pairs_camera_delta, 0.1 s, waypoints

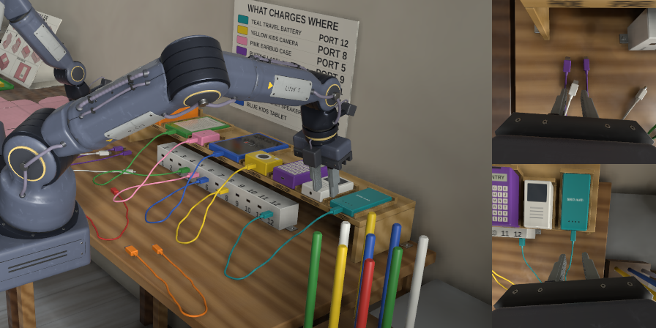R 164 48 1367, 14 83 54, 75 27 -61, 31. L -428 -72 1947, 26 81 53, 56 32 -77, 26. Base. Camera 696, 5 -93 -35

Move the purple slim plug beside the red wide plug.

R: position x=-18 y=-12 z=-28 rotation rx=+1.2 ry=-5.4 rz=-2.2 | L: position x=+2 y=-25 z=-9 rotation rx=+0.0 ry=+0.0 rz=-0.1 | base forward=+0 left=+0 turn_left=+0.0
